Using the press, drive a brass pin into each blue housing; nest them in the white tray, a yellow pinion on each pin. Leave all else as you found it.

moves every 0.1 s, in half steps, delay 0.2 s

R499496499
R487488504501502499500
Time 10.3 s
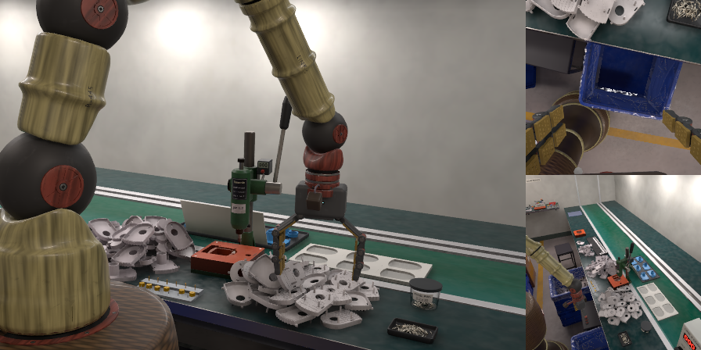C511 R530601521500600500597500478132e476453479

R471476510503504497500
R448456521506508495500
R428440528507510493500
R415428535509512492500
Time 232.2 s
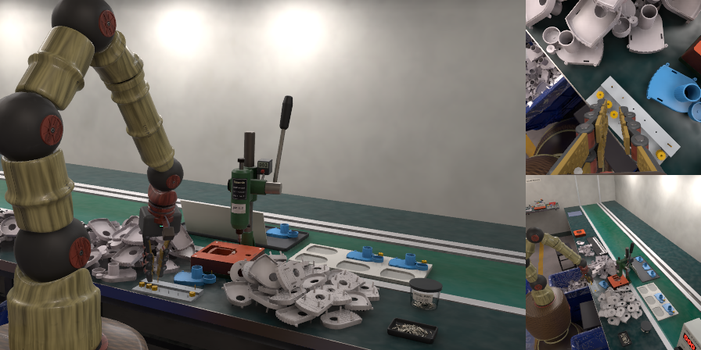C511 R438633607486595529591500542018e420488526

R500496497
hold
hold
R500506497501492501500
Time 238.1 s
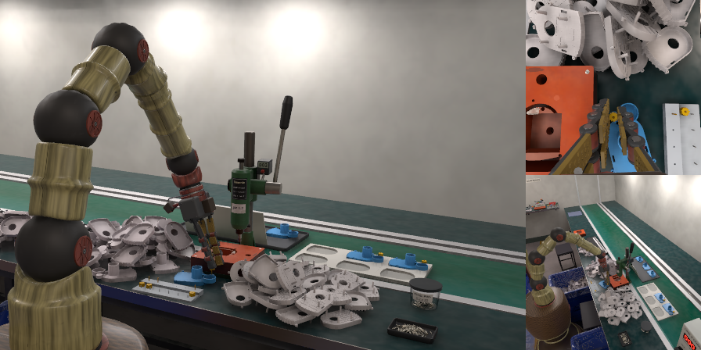C511 R473634629530595489466500406012e428499561

R500506497
hold
hold
R499498496
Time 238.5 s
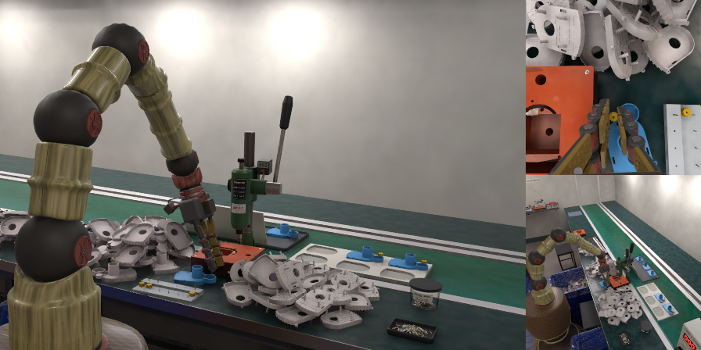C511 R473634629531594489466500406012e428499562

R499490496
hold
R500490497
hold
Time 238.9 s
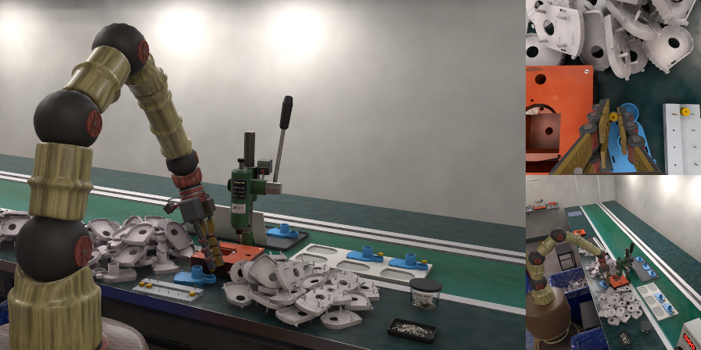C511 R473633629531595489466500406012e428499561

hold
hold
R501502499
R501506499
R502508496
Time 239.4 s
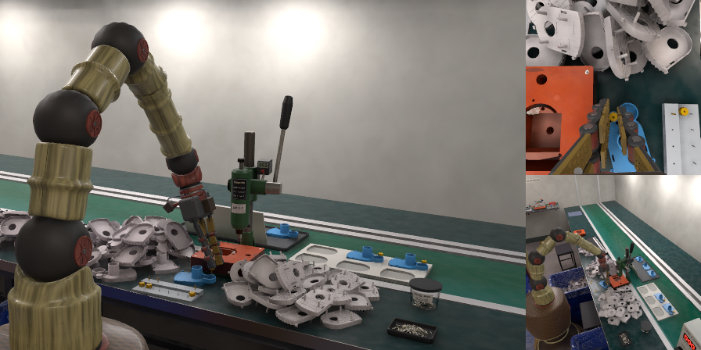C511 R473633629530595489466500406012e428499561

R500506497
hold
R500500497
hold
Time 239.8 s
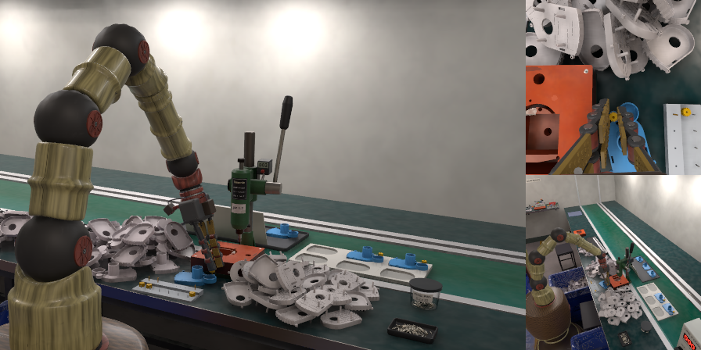C511 R473635628530595489466500406012e428499562

hold
hold
R501502499
R503508497500500500510
R502508496500500500506
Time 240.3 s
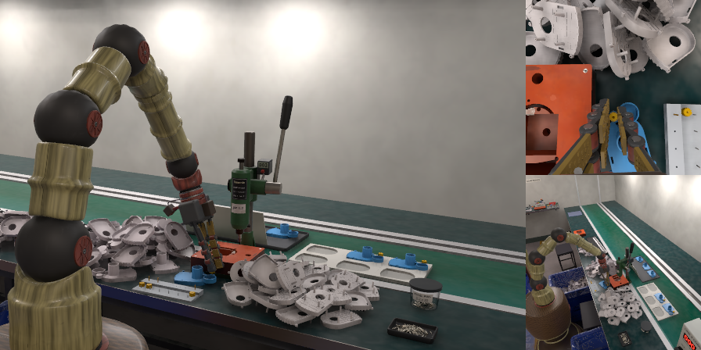C511 R473636628530595489466500406012e428500562

R502502496
hold
hold
hold
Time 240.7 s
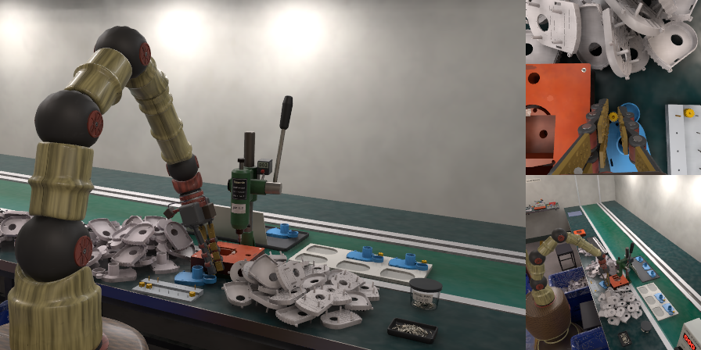C511 R473637628531595489466500406018e429500563

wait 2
R501480499
R500464497501498499527
R497452497510486499500
R493454493517472498500
R492454488526458495500
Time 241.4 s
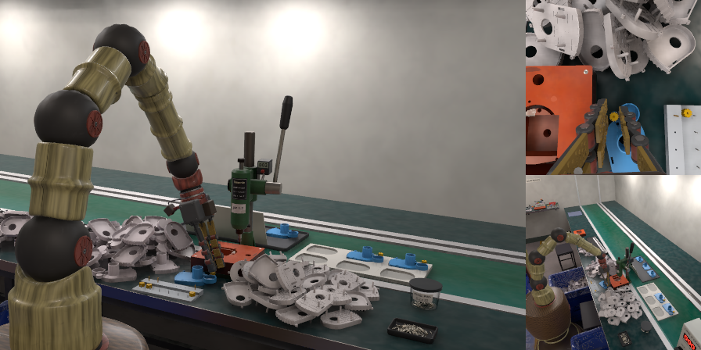C511 R473633628531594490467501406018e427497558

R491460487529448490500
R488466487527440488500
R486472488523438484500
R488476487519438482500
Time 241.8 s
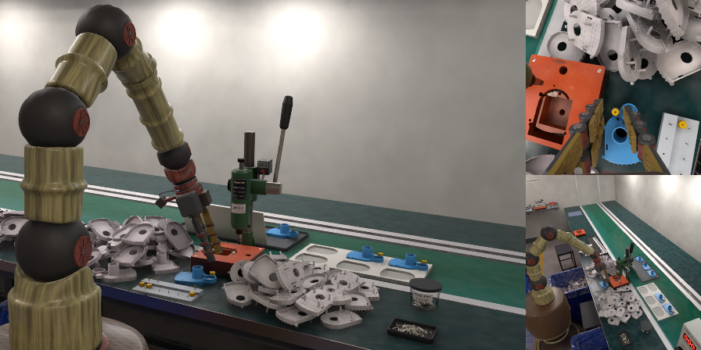C511 R471624626535591521504521402042e422489540

R486482485515436481500
R486486485509436478500
R485490484507438478500
R485496484502438476500
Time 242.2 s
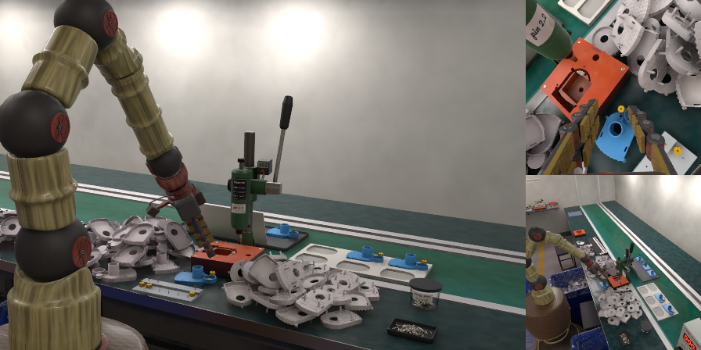C511 R468620624533584544544528414045e419488525

R485502484500436476500
R485508484497436476500
R485512484495438477500
R488516484492444480500
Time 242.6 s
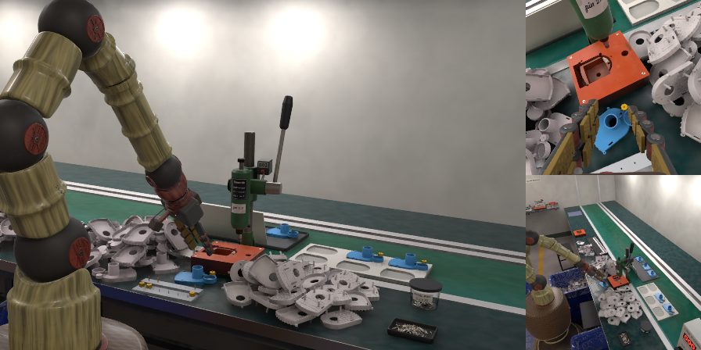C511 R465620621524578558580518443045e417491517

R489516485492450483500
R492514488493462487500
R495508491496476493500
R497502494497488497500e507500507
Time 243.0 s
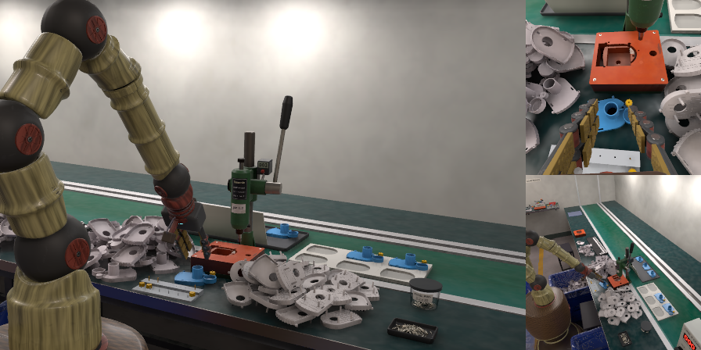C511 R462624619512579561597503477045e419491519

hold
hold
hold
hold
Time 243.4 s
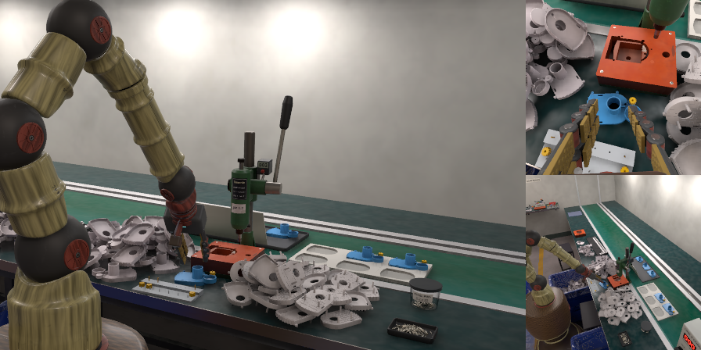C511 R462625618509579560599500485045e420491519

R502512509
R505526520
R505540528500502500500
R506540530
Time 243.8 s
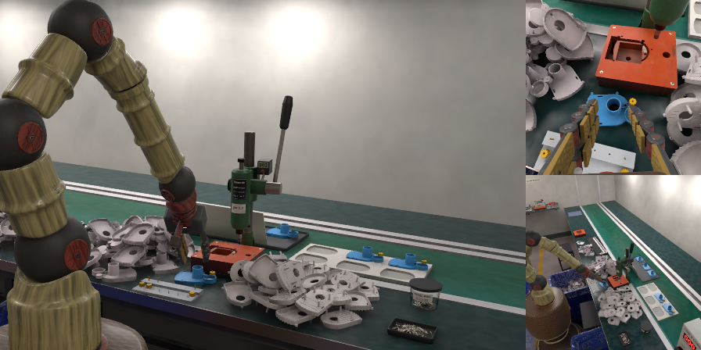C511 R462629621509580560599500485045e421493522

R503532524
R502522517
R501508507
hold
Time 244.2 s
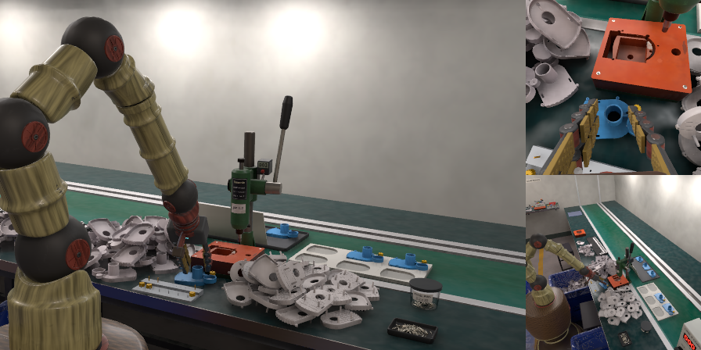C511 R463635626509580560599500485045e424499527

R501496499
R500498497500500500472
hold
hold
hold
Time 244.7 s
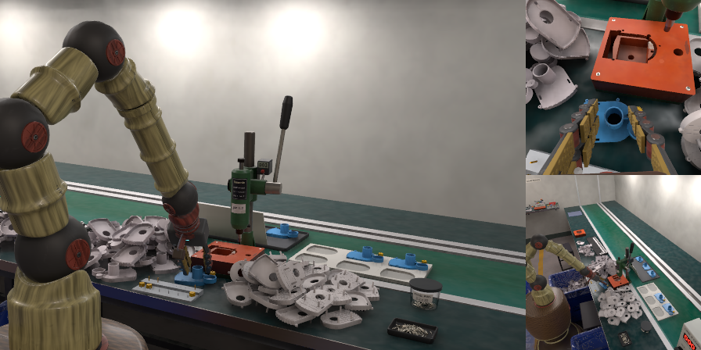C511 R463636626509580560599500484045e424500528

hold
hold
hold
hold
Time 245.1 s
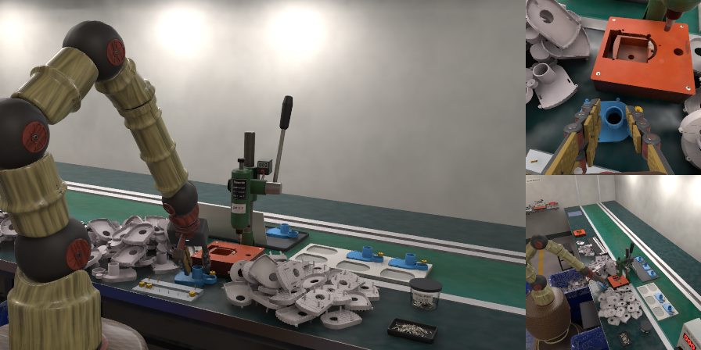C511 R463636626509580560599500484030e424500528

hold
hold
hold
hold
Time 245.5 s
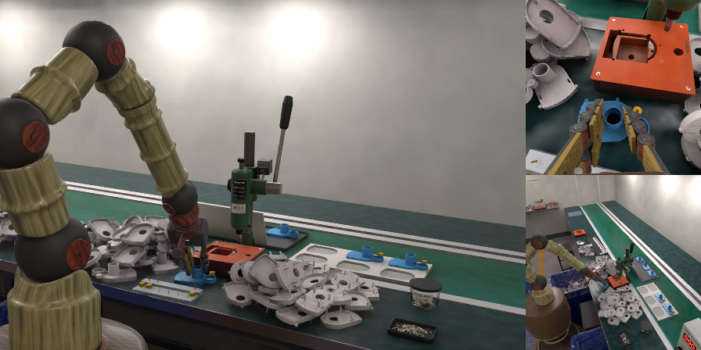C511 R463636626509580560599500484028e424500528

R501476499
R504452499501502499500
R518420499502510490500
R533406500501518480500
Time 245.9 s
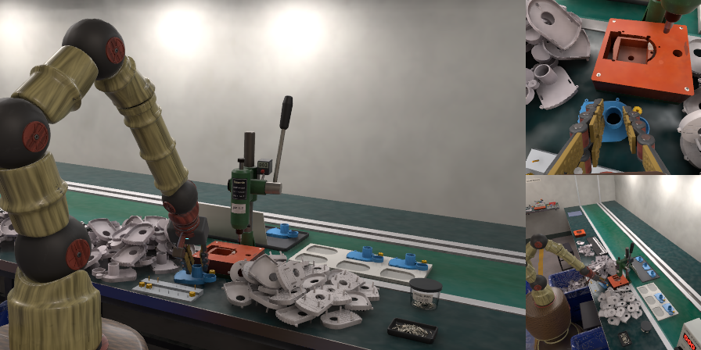C511 R463632626510579560599500484028e423497526

R555398504501530469500
R571404506500540462500e472494466
R582410506499544463500e485500489
R592418511497542467500
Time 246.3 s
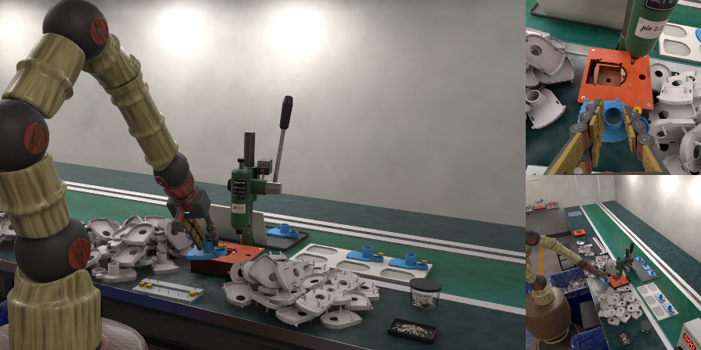C511 R473614626535575556592482466028e417491518

R598434515497536479500
R605450520495528488500
R610464521494520500500
R609474524494514508500
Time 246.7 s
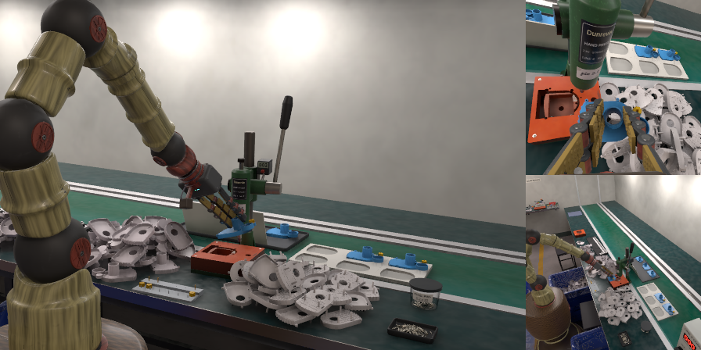C511 R495600630559570540577467445028e419490524

R611482526495510513500
R609484530495506515500
R608488534495504515500
R604492542498502515500
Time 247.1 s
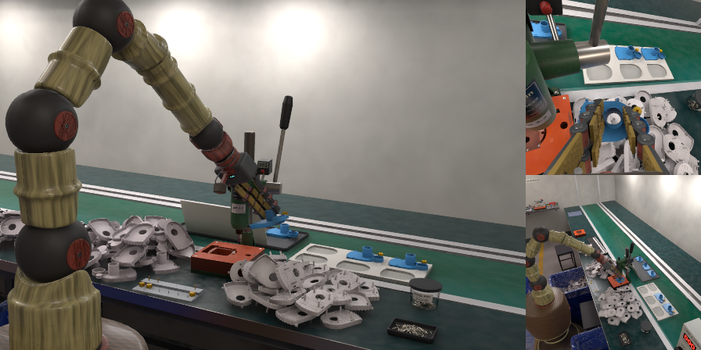C511 R514597635555576534576471441028e430487537

R599504551502500514500
R591512560504498513500
R578522570505496512500
R566530580507492510500
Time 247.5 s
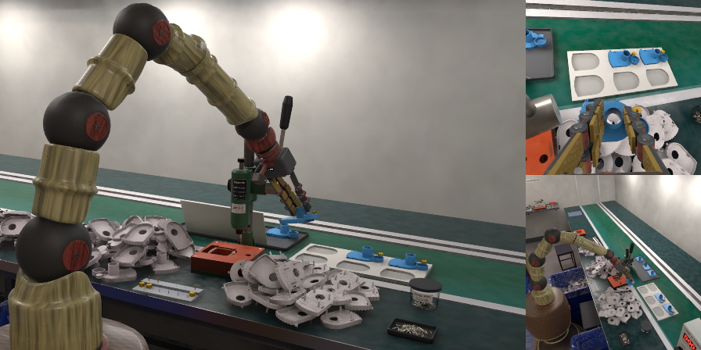C511 R535598646546582533578480441028e445492549

R555540586511490509500
R543544591512488508500
R533550592514488506500
R526552593513488505500
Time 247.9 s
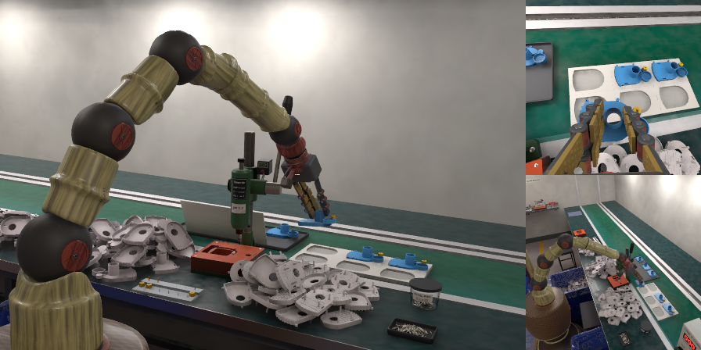C511 R547606663538583540583489445028e459505562

R525554592513488505500
R523556590513488505500
R518560573513490505500
R512564551508492503500
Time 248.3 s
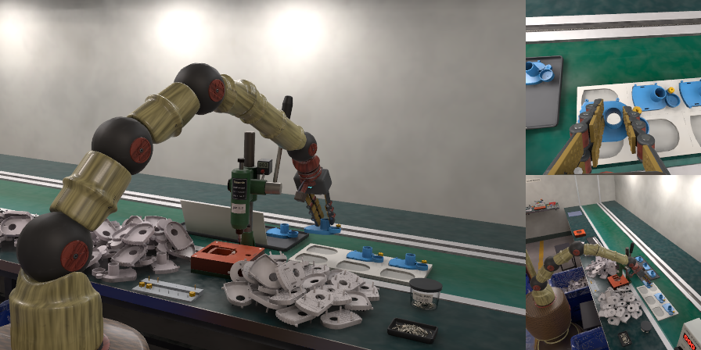C511 R554617682531582549587497451028e469522573

R505554526506496500500
R500536511
R496516501
hold
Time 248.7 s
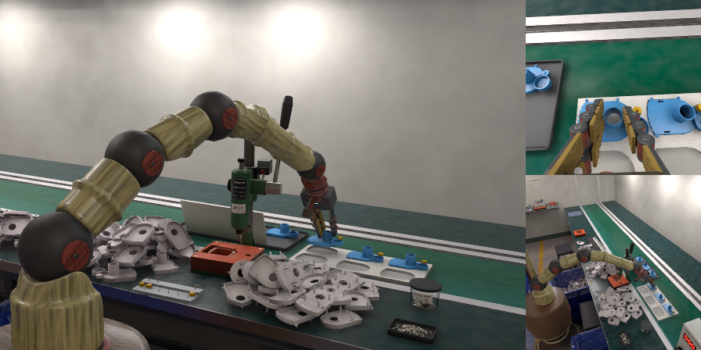C511 R556629690528580553589500454028e473533578

hold
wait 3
R496496498
hold
hold
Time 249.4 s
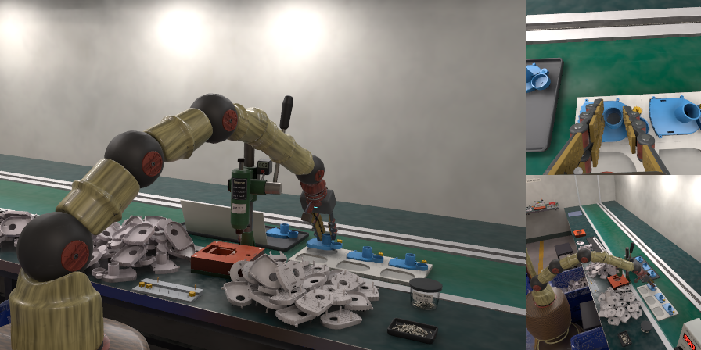C511 R556630690528580553589500454028e473533579

hold
R499504501497498503500
R501512504494498505500
R503516506493498504500
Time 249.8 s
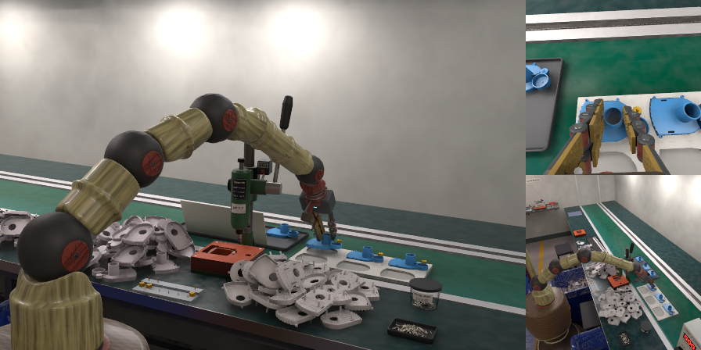C511 R556630690526581552589500455028e473534579

R504512507494500503500
R501504507
R501500507
R499500501504500499500
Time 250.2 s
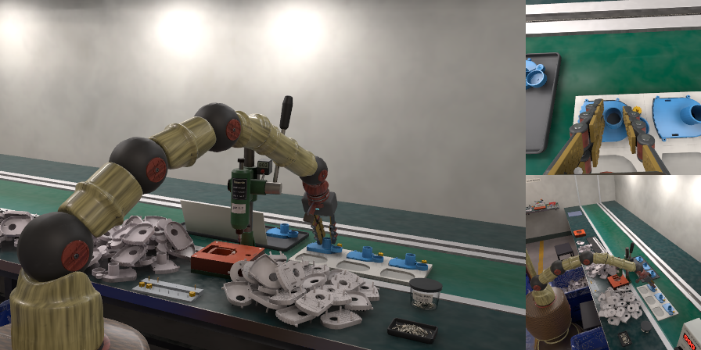C511 R557633692525583550589500455028e475539582

R497502497506500497500
R495504494507500496500
R495504494506500497500
R496500496504500499500
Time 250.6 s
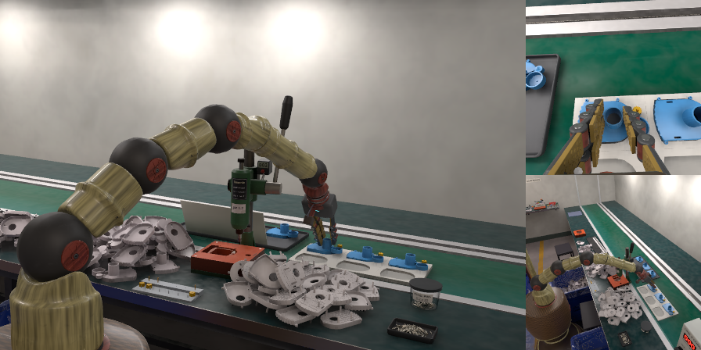C511 R556635692526581553589500455028e475539581

hold
hold
hold
hold
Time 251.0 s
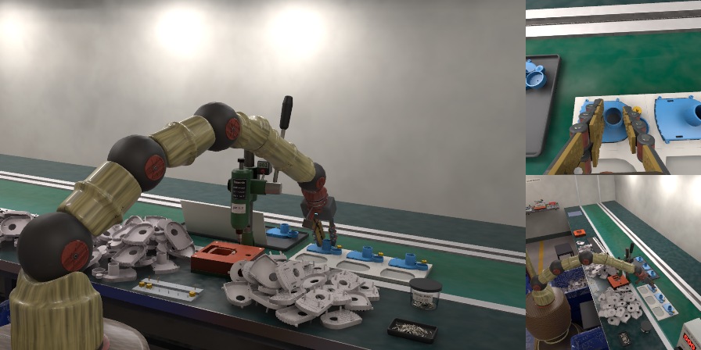C511 R556635692526580554589501455028e475538581

R497498497500500500510
R499498499500500500509
hold
hold
hold
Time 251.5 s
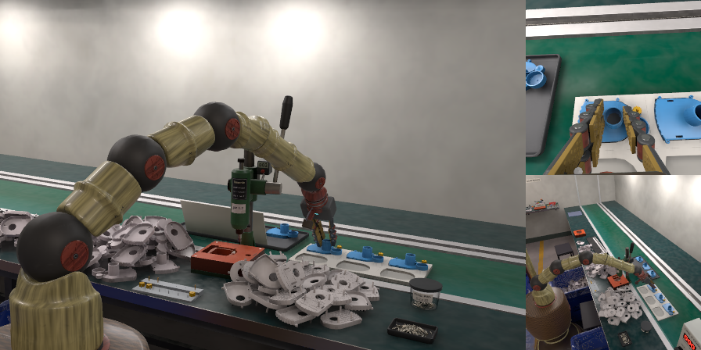C511 R556635692527580554589501455028e475538581

hold
hold
R497494497
hold
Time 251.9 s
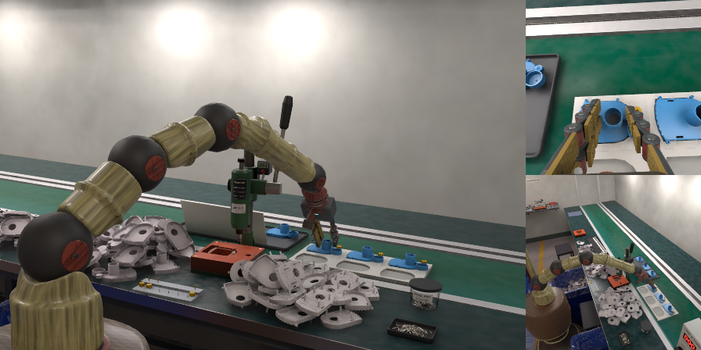C511 R556635692526580554589501455037e475538581

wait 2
R493478490
R488458478500500500476
R480438464501504501500
R472434449504508507500
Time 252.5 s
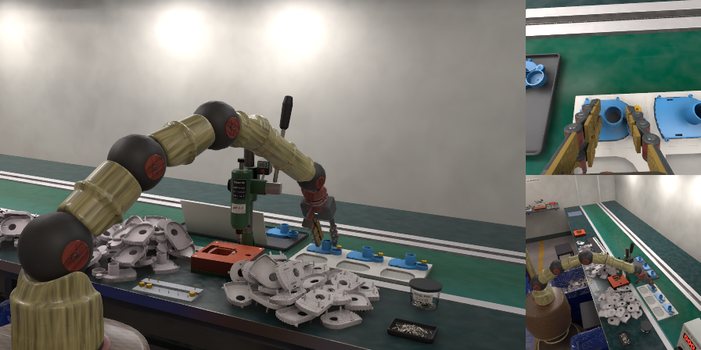C511 R555630689527580554589501455037e474535579

R462436435506516516500
R452440422510524523500
R445444414513528529500
R445444412514530530500
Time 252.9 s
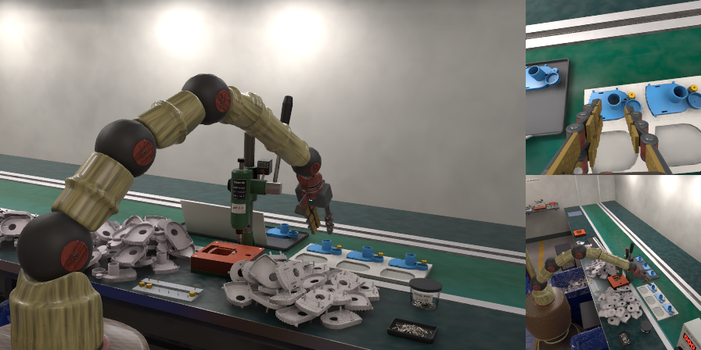C511 R548620678525579555584511446027e468518569

R445444412512530530500
R443446411510530532500
R435450413510532534500
R430456412509536536500
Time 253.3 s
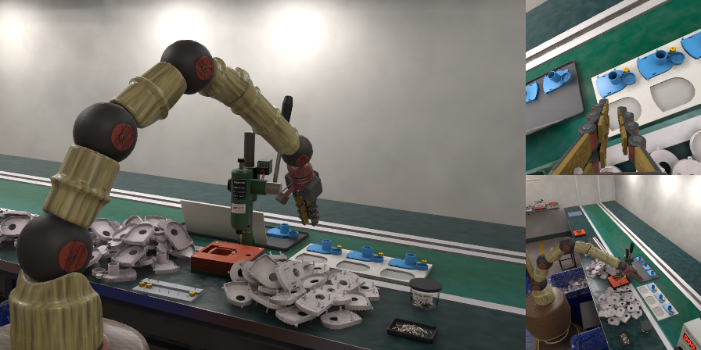C511 R538609660521578558566532432013e459502554

R421468418506540536500
R414478424501542537500
R406490431499546537500
R400500439496548537500
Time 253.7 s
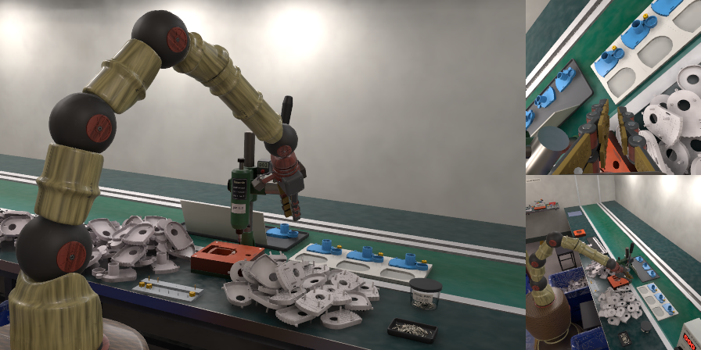C511 R520602642518580557532550419013e447491541

R396512446492548535500
R394520453489548532500
R393528460486546529500
R391534467485546528500
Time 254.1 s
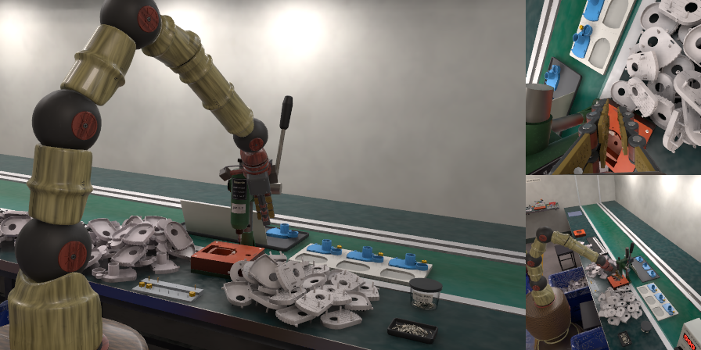C511 R502604632517586549496550413013e436483534

R391536470486546526500
R392536472485546525500
R392536472484544523500
R393536476484542523500
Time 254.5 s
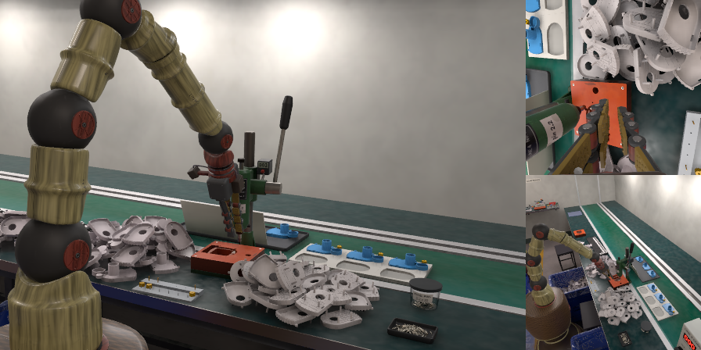C511 R477613626514593534456536418013e428481533

R390538479482540522500
R390538482481540520500e483506538
R392538483479540519500e485508546
R394538486478540518500e485514552
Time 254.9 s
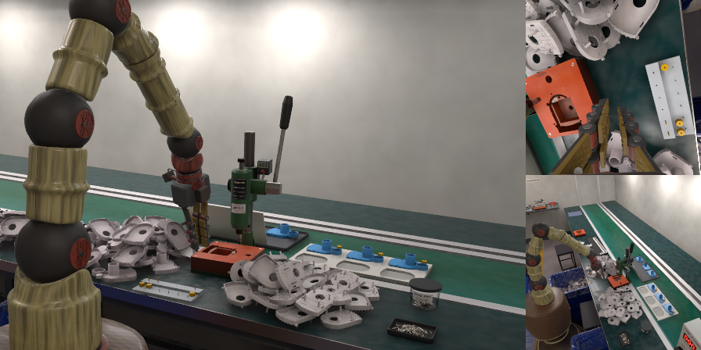C511 R458620622509597521434521428013e424481537

R401536488478536515500e484518553
R411532489480532513500e485520552
R434522493484524509500e487516542
R455514495490516507500e492514532
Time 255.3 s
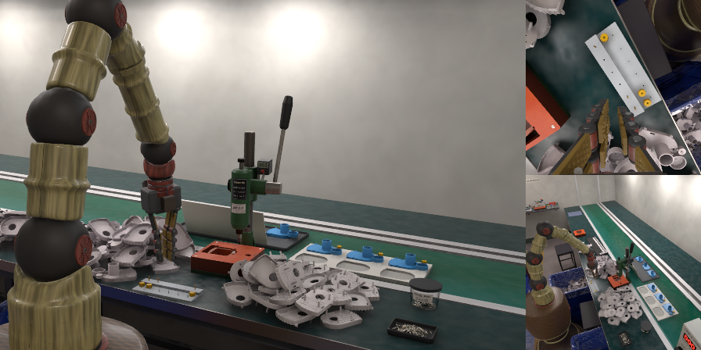C511 R436628620502600503415503448013e420483546

R479504498e496510520
Re500506511
R500498497
hold
